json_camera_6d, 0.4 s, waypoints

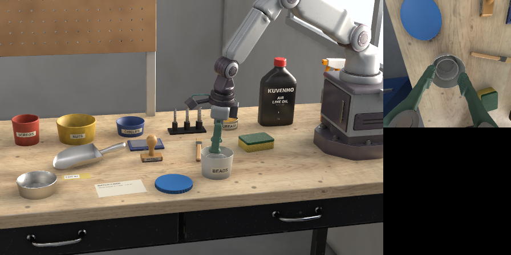R 66 40 1662, -10 89 45, 11 -44 89, 49. Camera 739, 3 -93 -36
{"arm": {"position": [0.066, 0.040, 1.662], "rotation": [-0.989, -0.140, 0.053, 0.109, -0.436, 0.893], "gripper": 0.049}}

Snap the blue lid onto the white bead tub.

{"arm": {"position": [0.013, 0.060, 1.604], "rotation": [-0.835, -0.548, -0.045, 0.271, -0.482, 0.833], "gripper": 0.100}}
